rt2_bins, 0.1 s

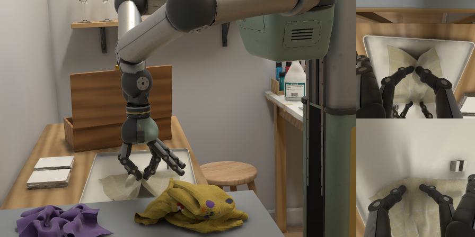R 447 -81 22, -2 -11 -99, -99 17 0, 28, tips 0 -30 145, 23 103 129, 0 16 147, -23 103 129. L 474 127 74, 1 1 -100, 98 -19 0, 1, tips 0 8 144, 23 -98 134, 0 -10 146, -23 -102 130. Base. Camera 666 1471 511, -21 -95 -22, -97 22 -5

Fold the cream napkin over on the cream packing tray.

0 128 128 128 128 128 128 204 128 131 128 128 128 128 128 128 128 128 128 128 128 128 128 128 128 128 255 128 128 128 128 128 128 128 128 128 128 128 128 128 128 128
